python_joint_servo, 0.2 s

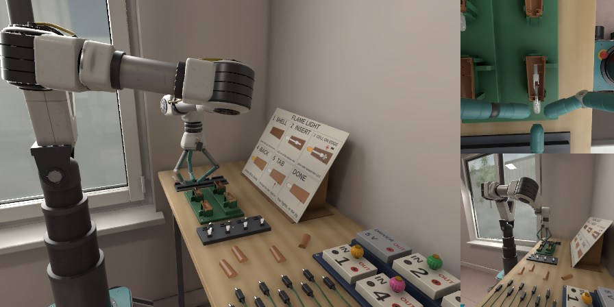R joints 85 22 -108 123 76 -80 -45, 396 20 29, -4 -6 -100, -86 52 0, 18, tips 0 -15 167, 13 8 168, -13 7 167. Torso joints 362. Base. Camera 169 -924 492, 34 88 -33, 93 -36 0
arm.servo_j([1.476, 0.380, -1.885, 2.145, 1.318, -1.393, -0.789])
arm.gripper.move(0.018)
arm.move_thumb(0.000, -0.015, 0.167)
arm.move_index(0.013, 0.008, 0.168)
arm.move_middle(-0.013, 0.007, 0.167)
torso.move(0.362)
base.move(0.000, 0.000, 0.000)

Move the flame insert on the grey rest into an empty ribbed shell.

arm.servo_j([1.456, 0.368, -1.862, 2.118, 1.316, -1.410, -0.584])
arm.gripper.move(0.020)
arm.move_thumb(0.000, -0.017, 0.167)
arm.move_index(0.014, 0.008, 0.168)
arm.move_middle(-0.015, 0.008, 0.167)
